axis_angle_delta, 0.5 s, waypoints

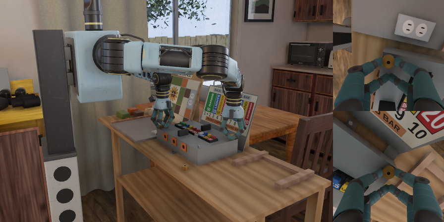R 551 -159 79, 0 0 -100, 70 -72 0, 18, tips 18 -16 130, 19 17 130, -19 5 126, -19 -4 125. L 358 103 78, 0 -1 -100, 95 32 0, 18, tips 18 17 130, 19 -17 131, -19 -4 126, -19 6 126. Base. Camera -147 -1078 497, 39 88 -26, 91 -41 -2

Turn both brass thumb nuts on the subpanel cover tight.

right position: -0.3 0.4 0.2; rotation: 0.00 0.01 -1.00 14.6; gripper: 0.3; thumb: 0.1 2.7 -1.5; index: -0.2 -4.1 -3.0; middle: 0.0 -2.8 -2.1; ring: 0.0 2.6 -2.1
left position: -0.5 -0.1 0.2; rotation: 0.02 0.00 -1.00 14.2; gripper: 0.3; thumb: 0.0 -2.8 -1.5; index: 0.0 4.3 -3.2; middle: 0.0 2.8 -2.2; ring: 0.0 -2.8 -2.2
base: 0.0 0.0 0.0
